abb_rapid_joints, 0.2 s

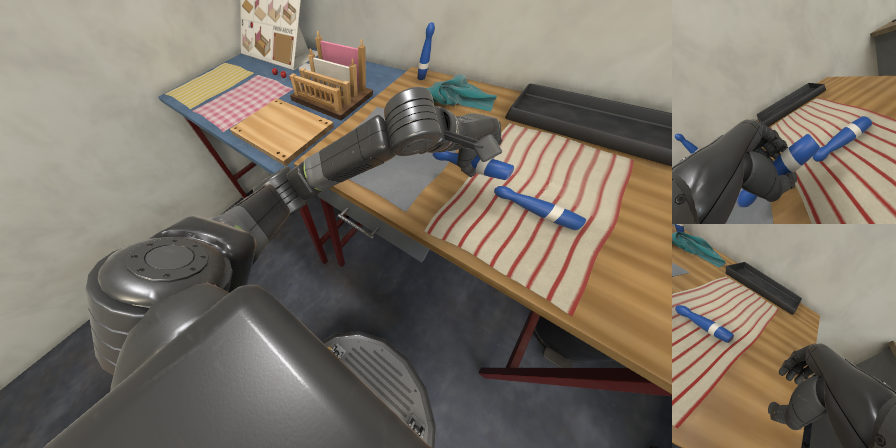R joints 87 71 -62 120 -108 74 -128, 498 -279 914, 0 17 -99, 100 -1 0, 42, tips 15 18 124, 21 75 126, 4 75 126, -12 76 122, -27 78 109. L joints 59 32 -40 118 35 -75 46, 563 79 891, 26 -30 -92, -92 21 -33, 20, tips 15 -28 124, 21 -64 125, 3 -62 125, -13 -62 121, -27 -59 110. Torso joints 172. Base. Head 40 49. Camera 139 49 1238, 35 42 -84, 63 -76 -12
T_ROB_R: MoveAbsJ [87.0,71.3,-62.0,120.0,-108.4,74.4,-127.7], vmax, fine, tool0;
T_ROB_R: g_MoveTo 42.0;
T_ROB_R: Set_thumb [15.2,18.4,124.2];
T_ROB_R: Set_index [21.2,75.4,125.6];
T_ROB_R: Set_middle [4.4,75.4,125.5];
T_ROB_R: Set_ring [-12.2,76.2,121.9];
T_ROB_R: Set_little [-27.2,77.6,109.2];
T_ROB_L: MoveAbsJ [59.2,32.4,-39.6,117.5,35.1,-75.5,45.7], vmax, fine, tool0;
T_ROB_L: g_MoveTo 19.9;
T_ROB_L: Set_thumb [15.2,-28.1,123.7];
T_ROB_L: Set_index [21.1,-64.5,125.2];
T_ROB_L: Set_middle [3.3,-61.6,125.5];
T_ROB_L: Set_ring [-12.8,-61.6,121.1];
T_ROB_L: Set_little [-27.1,-59.1,109.6];
Set_torso [172.1];
Set_base [0.0,0.0,0.0];
Set_head [40.2,49.5];

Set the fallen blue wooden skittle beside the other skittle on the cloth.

T_ROB_R: MoveAbsJ [86.9,71.4,-62.0,120.0,-108.3,74.3,-127.8], vmax, fine, tool0;
T_ROB_R: Set_thumb [15.1,18.5,124.2];
T_ROB_R: Set_index [21.1,75.4,126.0];
T_ROB_R: Set_middle [4.4,75.5,125.6];
T_ROB_R: Set_ring [-12.2,76.3,121.9];
T_ROB_R: Set_little [-27.2,77.8,109.2];
T_ROB_L: MoveAbsJ [65.3,22.7,-45.7,111.8,32.6,-85.4,48.2], vmax, fine, tool0;
T_ROB_L: g_MoveTo 5.3;
T_ROB_L: Set_thumb [16.4,-41.0,120.0];
T_ROB_L: Set_index [20.1,-56.6,123.1];
T_ROB_L: Set_middle [4.1,-56.0,123.4];
T_ROB_L: Set_ring [-12.8,-61.9,121.0];
T_ROB_L: Set_little [-27.0,-59.2,109.6];
Set_base [-0.1,0.1,0.0];
